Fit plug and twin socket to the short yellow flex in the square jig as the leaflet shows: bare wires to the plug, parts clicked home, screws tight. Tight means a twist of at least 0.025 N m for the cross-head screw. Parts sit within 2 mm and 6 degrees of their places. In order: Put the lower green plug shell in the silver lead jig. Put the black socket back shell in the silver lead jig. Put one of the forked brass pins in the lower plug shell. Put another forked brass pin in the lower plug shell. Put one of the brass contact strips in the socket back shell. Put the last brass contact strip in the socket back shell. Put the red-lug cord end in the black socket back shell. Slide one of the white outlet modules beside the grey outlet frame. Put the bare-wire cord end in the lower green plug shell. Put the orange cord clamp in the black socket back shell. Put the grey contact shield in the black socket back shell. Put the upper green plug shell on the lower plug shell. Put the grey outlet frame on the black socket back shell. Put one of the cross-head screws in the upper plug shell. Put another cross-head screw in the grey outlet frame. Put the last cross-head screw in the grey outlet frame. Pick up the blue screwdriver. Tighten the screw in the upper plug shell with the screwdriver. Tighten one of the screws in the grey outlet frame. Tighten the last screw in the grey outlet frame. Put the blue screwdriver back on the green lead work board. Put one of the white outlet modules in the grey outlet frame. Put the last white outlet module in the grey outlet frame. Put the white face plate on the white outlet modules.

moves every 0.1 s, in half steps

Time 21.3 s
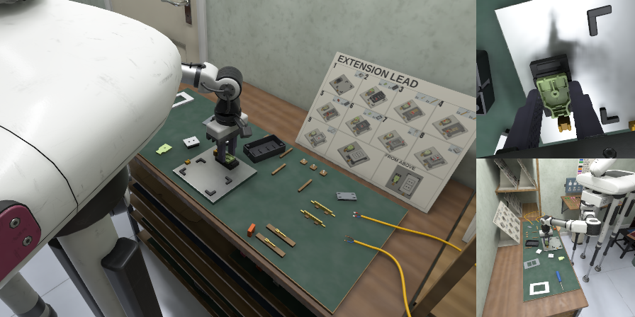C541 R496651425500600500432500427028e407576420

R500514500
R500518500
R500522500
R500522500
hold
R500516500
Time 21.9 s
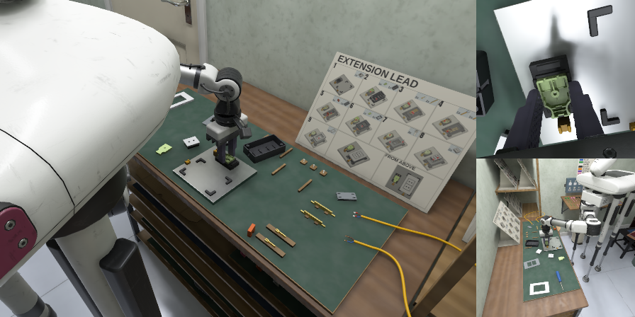C541 R496651425500600501432501427028e407576420

R500508500
R500502500
R500496500
Re501492498
hold
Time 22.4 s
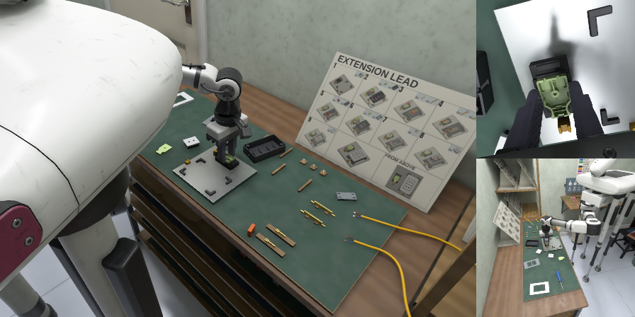C541 R496651425500600501432501427028e407576420

hold
R500496500498500499510
R500496500500500500509
hold
hold
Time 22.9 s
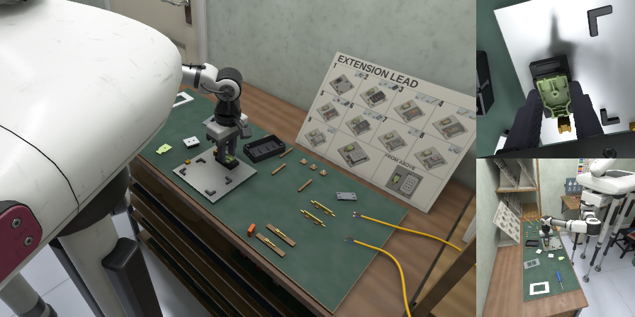C541 R496651425500600501432501427033e407575420

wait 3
R500500500
hold
hold
R500484500
R502468501498500499540
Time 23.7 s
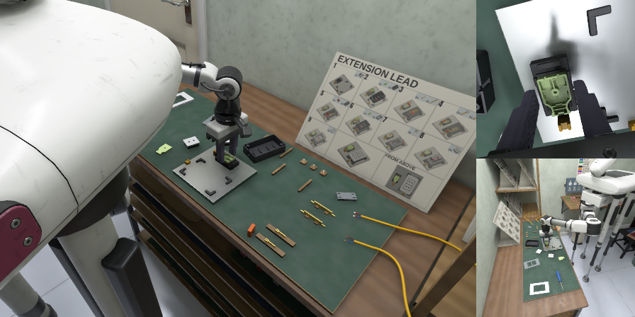C541 R496650425500600501432501427037e407575420

R507462504498506499540
R516470509500516500540
R526482516500544500540
R533492521499572502538e532514518
R542498527498588501500e542518521
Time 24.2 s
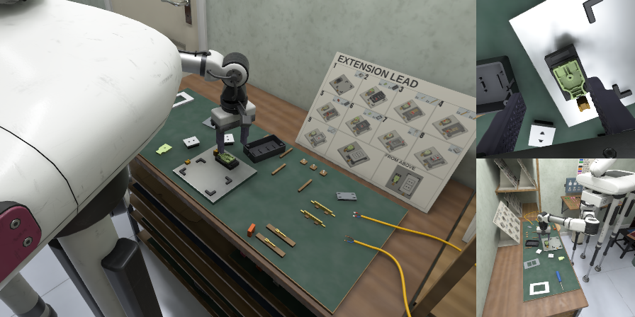C541 R501643428500600500414500450072e411575421

R549500530498594499500e545522522
R551500530498598499500e550522521
R553500533500598500500e552522520
R553500533500598500500e553522518
R551500532500598500500e552520516
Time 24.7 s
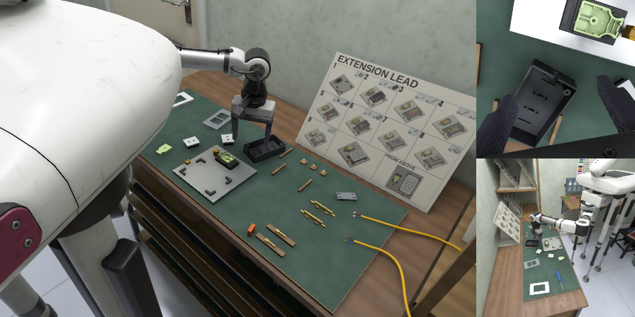C541 R514643436500600500405500532082e424581427

R548500529500594500500e550518513
R542500525500586500500e547514510
R532504518500564500500
R519508512500542500500
R510516507500520500500
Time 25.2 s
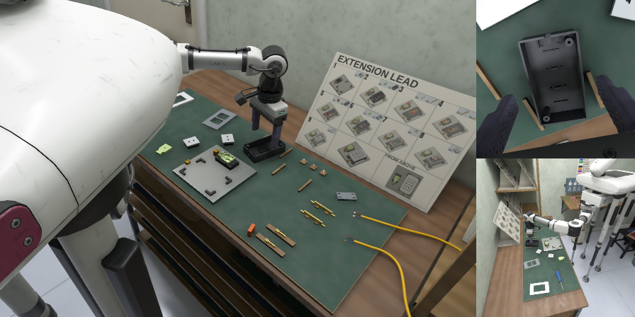C541 R523644442500600500445500583082e434584429

R507522504
R504518501
hold
hold
hold
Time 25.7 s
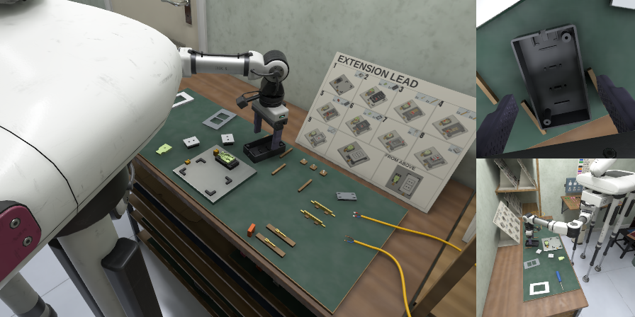C541 R524647442500600500447500585082e435586429

R500516500
R498532499
R498540499
R500532500e502510501
R500520500
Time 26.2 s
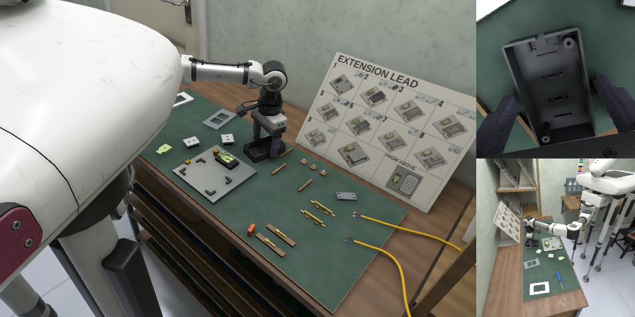C541 R524655442500600500447500585082e435590430

hold
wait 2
R500500500500500500460
R500500500500500500460
R500500500500500500460
hold
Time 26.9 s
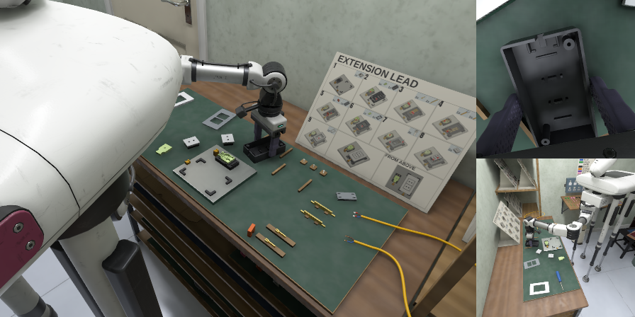C541 R524655442500600500447500585066e435590430

R500500500500500500460
R500500500500500500490
R500500500500500500490
R500500500500500500490
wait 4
R500484500
R500466500
R500446500
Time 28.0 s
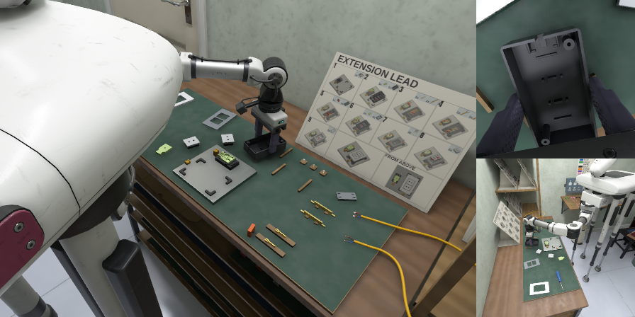C541 R524650442500600500447500585065e435588429

R497438497
R488446490500504500500e489466495
R476462482500512500500
R459478469498534499500
R443490455498558501500
